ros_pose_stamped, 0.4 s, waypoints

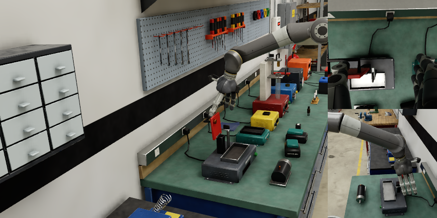R 0 -797 268, -3 -32 -95, -100 9 0, 152, tips 0 -93 175, 30 90 178, 0 90 178, -30 90 178. Camera 1620 -182 813, -83 -48 -29, -48 87 -7
pose: {position: {x: -0.0002, y: -0.7967, z: 0.2675}, orientation: {x: 0.667, y: -0.727, z: 0.109, w: 0.120}}
gripper: {position: 0.1523}
thumb: {thumb_x: 0.0000, thumb_y: -0.0932, thumb_z: 0.1754}
index: {index_x: 0.0303, index_y: 0.0902, index_z: 0.1782}
middle: {middle_x: 0.0000, middle_y: 0.0902, middle_z: 0.1782}
ring: {ring_x: -0.0303, ring_y: 0.0902, ring_z: 0.1782}

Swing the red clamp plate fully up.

pose: {position: {x: 0.0001, y: -0.7967, z: 0.3175}, orientation: {x: 0.661, y: -0.721, z: 0.141, w: 0.154}}
thumb: {thumb_x: 0.0000, thumb_y: -0.0923, thumb_z: 0.1761}
index: {index_x: 0.0303, index_y: 0.0901, index_z: 0.1782}
middle: {middle_x: 0.0000, middle_y: 0.0901, middle_z: 0.1782}
ring: {ring_x: -0.0303, ring_y: 0.0901, ring_z: 0.1782}
